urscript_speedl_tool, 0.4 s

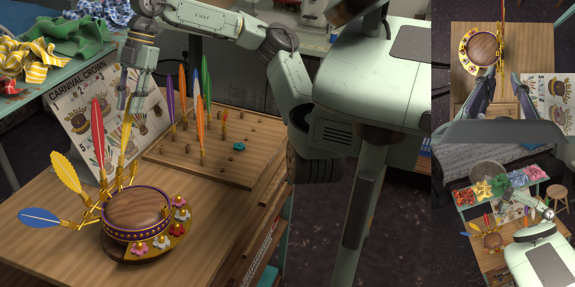R -205 581 1038, -20 91 -37, -90 -3 43, 30. Base. Camera 874, 0 56 83, 100 -1 0

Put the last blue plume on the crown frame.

speedl(in_tool([0.002, 0.001, -0.051, 0.00, 0.00, 0.00]), a=5)
rq_move(191)
set_base([0.000, 0.000, 0.000])
